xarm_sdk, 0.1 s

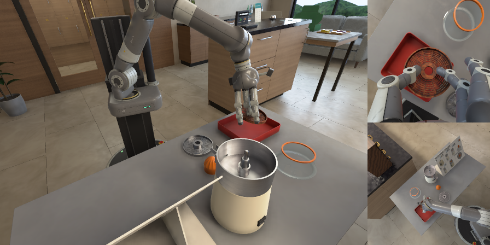R 508 506 131, 26 21 -94, 74 -67 6, 36, tips 0 -31 176, 30 94 176, 0 28 178, -30 95 176. Camera 1097 63 536, -81 20 -55, 27 96 -6
arm.set_servo_cartesian([507.6, 506.2, 130.7, 176.5, -19.1, 49.0])
arm.set_gripper_position(200)
arm.move_thumb(0.0, -30.7, 175.7)
arm.move_index(30.3, 94.3, 176.4)
arm.move_middle(0.0, 28.4, 177.5)
arm.move_ring(-30.3, 94.9, 175.7)

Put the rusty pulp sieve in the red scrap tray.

arm.set_servo_cartesian([472.7, 533.9, 108.9, 177.3, -18.5, 51.9])
arm.set_gripper_position(118)
arm.move_thumb(0.0, -15.7, 171.2)
arm.move_index(30.3, 95.0, 176.0)
arm.move_middle(0.0, 6.4, 170.5)
arm.move_ring(-30.3, 95.0, 175.6)
